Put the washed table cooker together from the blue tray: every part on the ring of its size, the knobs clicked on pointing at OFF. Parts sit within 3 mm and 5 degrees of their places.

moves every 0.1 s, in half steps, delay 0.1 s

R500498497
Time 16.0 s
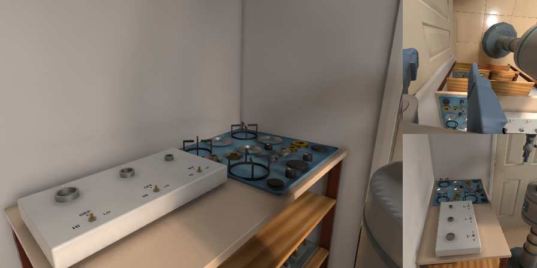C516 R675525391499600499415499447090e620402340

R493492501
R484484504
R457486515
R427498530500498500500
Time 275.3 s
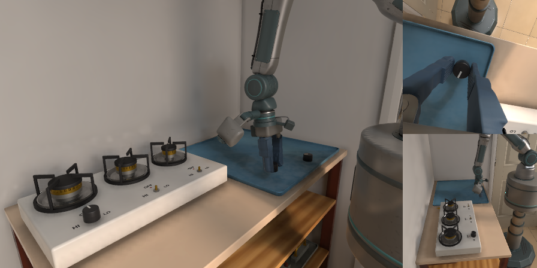C516 R552583431512599488427501432033e566429420

R402468462499494501500
R402468462499494501500
R402470462499494501500
R404474461499494501500
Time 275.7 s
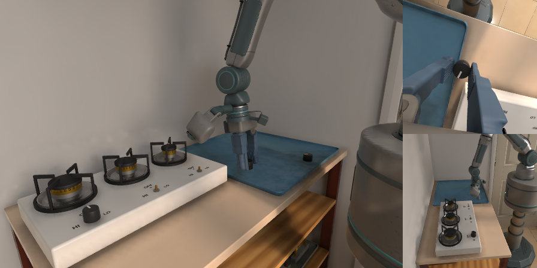C516 R531577424513598488430501429033e559428409

R404478461499494501500
R401480461500494503500
R400484462500494503500
R401488461499494501500
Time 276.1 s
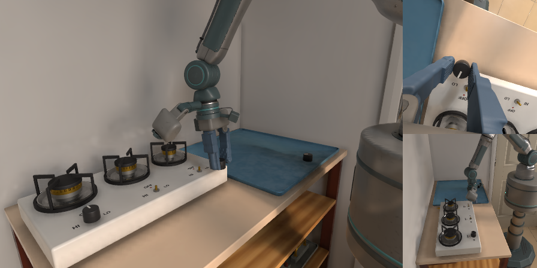C516 R512573416513598489432501426033e554430403

R401492461499492501500
R401492461500492503500
R401492461500494503500
R401490461500494503500
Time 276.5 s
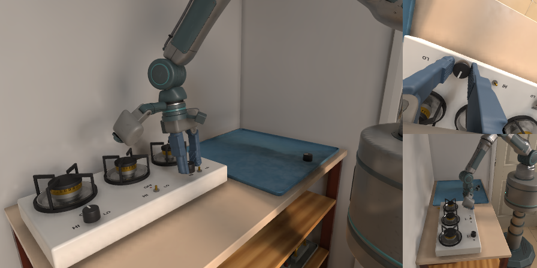C516 R488572407514598490437501423033e543440395

R405492462499494501500
R411492465499494501500
R433494472
R458494481500498503500
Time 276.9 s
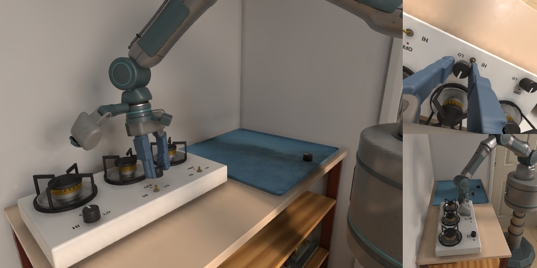C516 R470571400515598490440501420033e535451390

R483494491
hold
hold
hold
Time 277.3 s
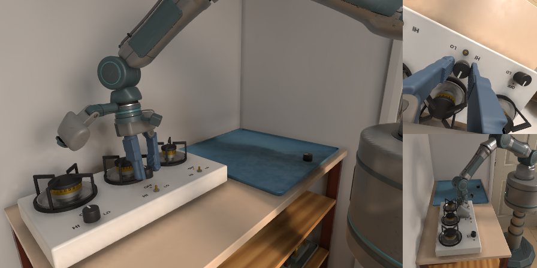C516 R467571399514598490440500420033e535452390

R503498500
hold
R504498502
hold
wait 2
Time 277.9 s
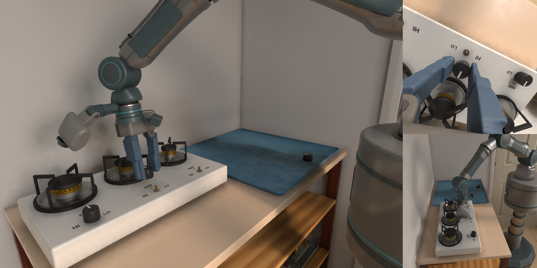C516 R467571399514598490440500420033e535452390

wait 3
R517498489500496500500
R532502479500494500500
R535508473500494500500
R528514477500494500500
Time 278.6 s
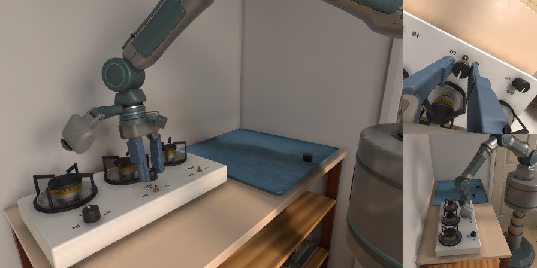C516 R471572397514599490442500418033e536450389

R518520487
R509518495
R504510499
R503502500
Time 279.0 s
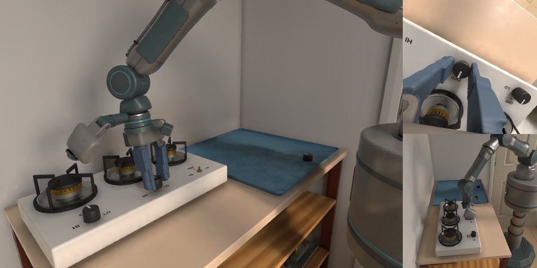C516 R474576394515598490444500417033e535450387

hold
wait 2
R503504500500500500490
R504510499
R504516499
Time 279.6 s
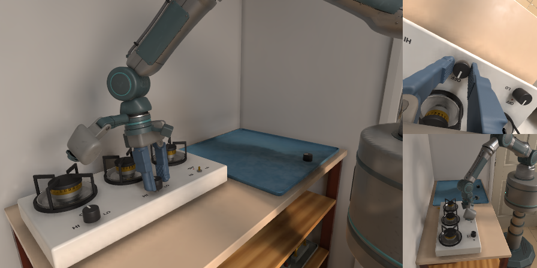C516 R474577395515598490444500417033e535451388

R503516497
R503522497
R503528497
hold
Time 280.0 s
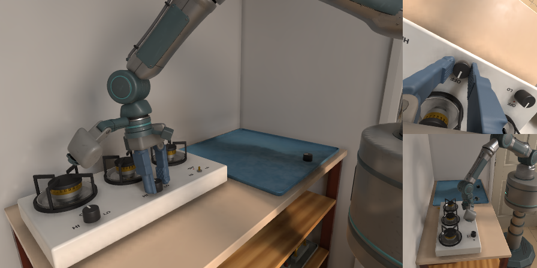C516 R474578395515598491444501417032e534452387

R506528497
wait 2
R503520497
R503512497
R503504497
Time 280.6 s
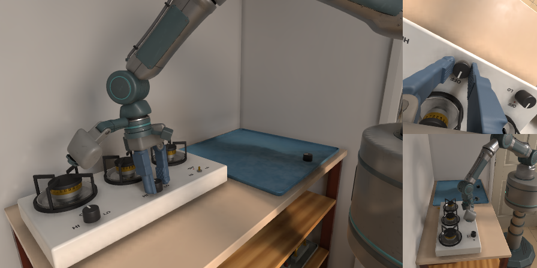C516 R474578395515598491444501417032e534452387

R503496497
R503494497
hold
hold
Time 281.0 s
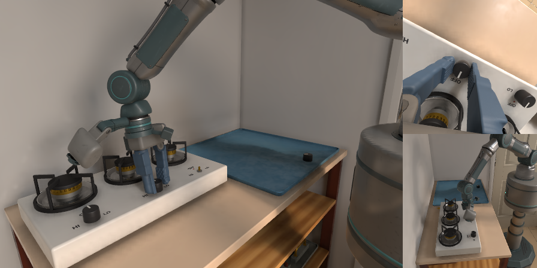C516 R474578395515598490444500417032e535451387

R501494499501500501512
hold
hold
hold
hold
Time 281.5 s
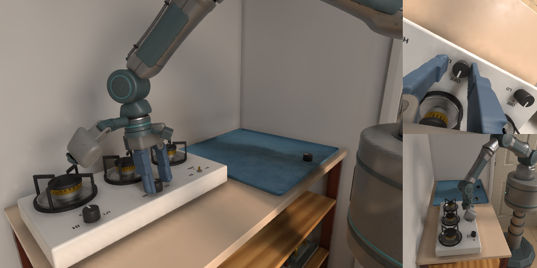C516 R473578395514599491444500417044e535451387

hold
R503482497
R502464496
R507442499
R518434508500502500500
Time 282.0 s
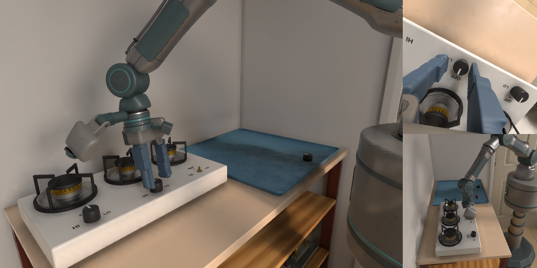C516 R474572394514599491444500417044e537446387

R544450527499506501500
R570480544501512501500
R590502556503514503500
R597510561503516503497
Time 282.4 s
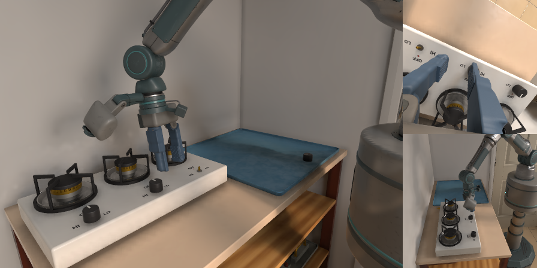C516 R484566401512599491439500421044e543438389

R601512562503516503500
R602512564503516503500
R602512564503516500500
R602512564503516500500
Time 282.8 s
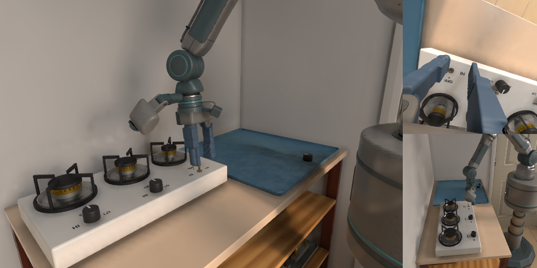C516 R507569416508599491430499429041e554429400

R599512563504516502500
R601512562504516502500
R599512563504516502500
R601514565504516502500
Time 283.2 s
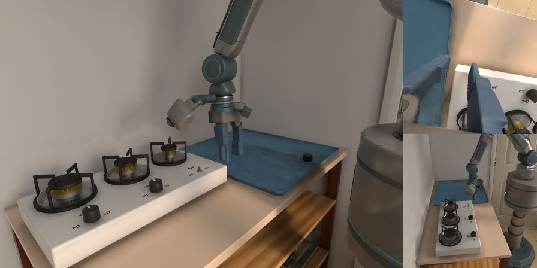C516 R527572429505599492422499438041e563425409

R601514565504516502500
R602512564506516500500
R602512564506516500500
R602512564506514500500
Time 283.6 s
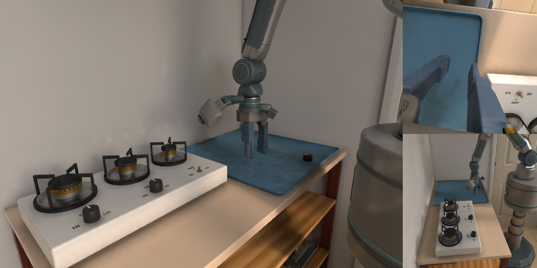C516 R548575442503600494415499447041e573423420

R601514565503516500500
R601514565503516500500
R602514566506516500500
R602512564506516500500
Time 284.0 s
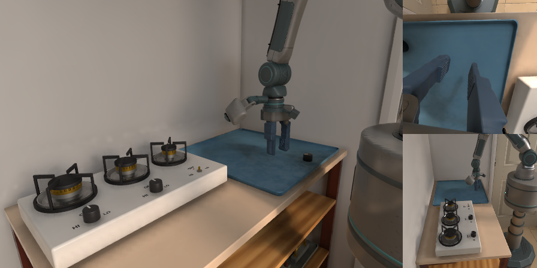C516 R568578456501600495410499457041e586424431

R602512564506516500500
R601512565504516499500
R598514565504516499500
R594512560504514499500
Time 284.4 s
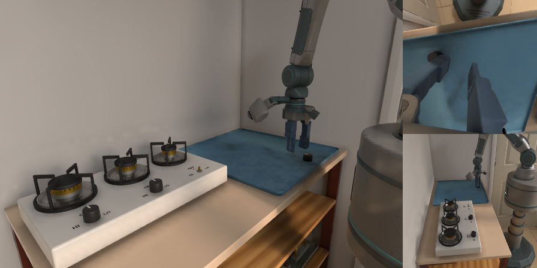C516 R589581469500600498405499468041e600427440

R573508547504510499500
R548504532504508499500
R522502515
hold
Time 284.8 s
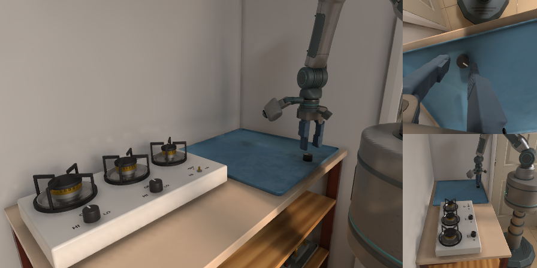C516 R600583476499600500403499474041e608429445

hold
hold
hold
hold
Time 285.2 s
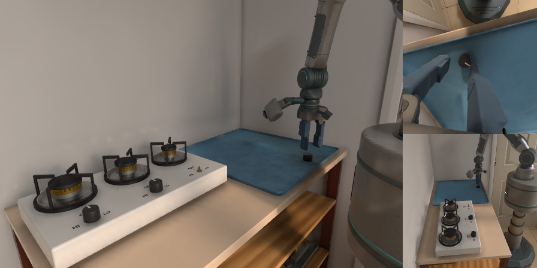C516 R600583476500600500403500474041e608429445

R497498497
R496498496
hold
hold
R500496497
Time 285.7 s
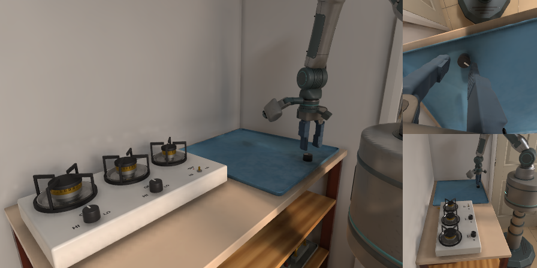C516 R600583476500600500403500474041e607429445

hold
R499506496
R496520496
R494534497
R496542496
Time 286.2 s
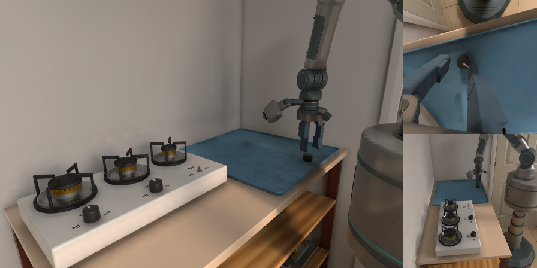C516 R599586476500600500403500474041e606432447

R499540496
R499526496
R500512497
R500504497
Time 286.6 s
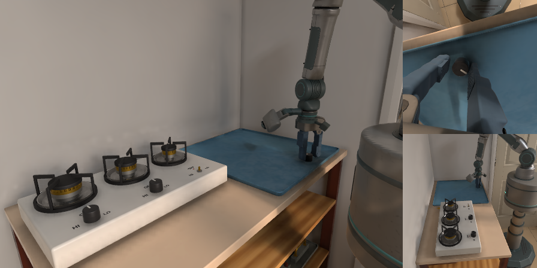C516 R599593475500600500403500474041e605437451

hold
hold
R499498499500500500489
hold
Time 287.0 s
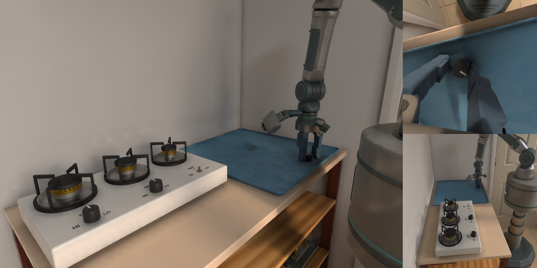C516 R599594475500600500403500474041e605437451

hold
R500498497
hold
hold
R496486496
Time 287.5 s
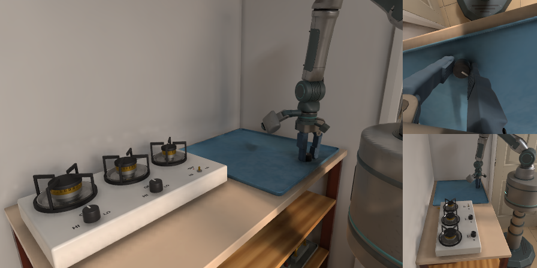C516 R599594476500600500403500474032e605437451

R488472492500502500500
R460466480500508500500
R431468466500514500500
R407472458500518500500
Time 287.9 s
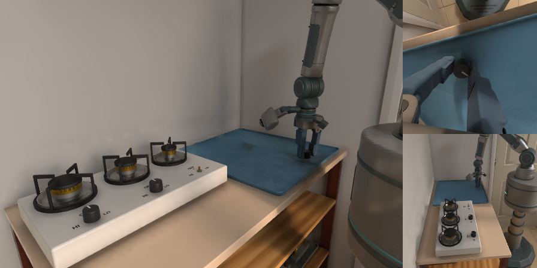C516 R594589473500600500402500478032e600433446

R399476455500520500500
R397480453500520500500
R399480452500520503500
R397478453500522503500
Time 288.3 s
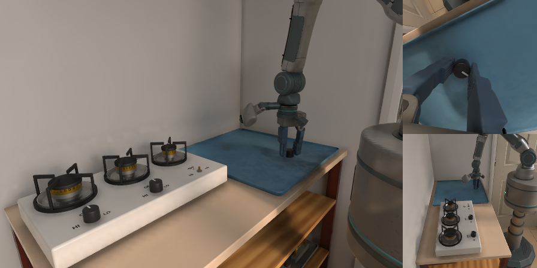C516 R573585464501600500400501492032e586429436

R397478453500522503500
R397480453499520501500
R399480452499520501500
R397478453499522501500
